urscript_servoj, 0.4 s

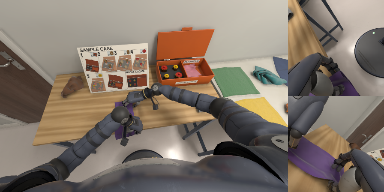R joints 41 27 -73 81 106 -38 -73, 454 37 875, 0 38 -93, 0 93 38, 30, tips 15 24 124, 24 69 125, 6 69 125, -10 40 65, -22 39 57. L joints 12 19 -53 116 29 -94 -30, 293 37 874, 0 37 -93, 1 93 37, 30, tips 15 -24 124, 23 -69 125, 6 -69 126, -10 -40 65, -21 -39 59. Torso joints 829. Base. Head -8 58. Camera 118 -10 1526, 52 -7 -85, -14 -99 0
servoj([0.7137, 0.4725, -1.2698, 1.4063, 1.8527, -0.6704, -1.2678]) # right
rq_move(175) # right
set_thumb([0.015, 0.024, 0.124]) # right
set_index([0.024, 0.069, 0.125]) # right
set_middle([0.006, 0.069, 0.125]) # right
set_ring([-0.010, 0.040, 0.065]) # right
set_little([-0.022, 0.039, 0.057]) # right
servoj([0.2036, 0.3265, -0.9213, 2.0285, 0.5127, -1.6458, -0.5225]) # left
rq_move(175) # left
set_thumb([0.015, -0.024, 0.124]) # left
set_index([0.023, -0.069, 0.125]) # left
set_middle([0.006, -0.069, 0.126]) # left
set_ring([-0.010, -0.040, 0.065]) # left
set_little([-0.021, -0.039, 0.059]) # left
set_torso([0.829])
set_base([0.000, 0.000, 0.0000])
set_head([-0.1385, 1.0132])

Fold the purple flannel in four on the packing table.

servoj([0.7128, 0.4774, -1.2680, 1.4108, 1.8534, -0.6724, -1.2675]) # right
rq_move(179) # right
set_thumb([0.015, 0.025, 0.124]) # right
set_ring([-0.010, 0.040, 0.066]) # right
set_little([-0.021, 0.039, 0.058]) # right
servoj([0.2056, 0.3212, -0.9238, 2.0279, 0.5105, -1.6490, -0.5194]) # left
rq_move(180) # left
set_thumb([0.015, -0.025, 0.124]) # left
set_index([0.023, -0.068, 0.126]) # left
set_middle([0.006, -0.068, 0.126]) # left
set_ring([-0.010, -0.040, 0.066]) # left
set_little([-0.021, -0.039, 0.060]) # left
set_base([0.000, 0.000, -0.0001])
